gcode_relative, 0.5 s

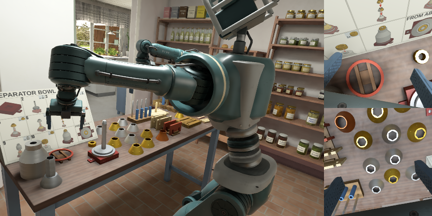R 477 11 256, 0 0 -100, 0 100 0, 110. L 539 358 120, 35 -12 -93, -45 -89 -5, 108. Base. Camera -257 727 470, 61 -74 -28, -75 -65 10

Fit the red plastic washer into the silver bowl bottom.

T2 G91 G1 X-16.6 Y22.9 Z-32.7 A-4.2 B-7.7 C34.3 S107.8
